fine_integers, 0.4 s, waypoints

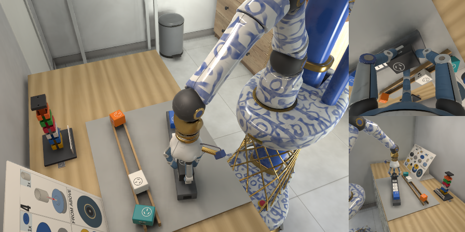R 520 -25 97, 0 0 -100, 99 -16 0, 46, tips 0 -32 146, 25 15 146, -28 15 146. Base. Camera 870 264 768, -51 -49 -71, -69 72 0
51970,-2491,9697,-23870,-20376,28,4593,0,-3199,14605,2539,1458,14571,-2775,1517,14589,0,0,0

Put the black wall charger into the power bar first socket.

52012,-2433,8294,-23864,-20384,22,3073,0,-2175,14301,1539,758,14171,-1570,713,14179,1,-6,0
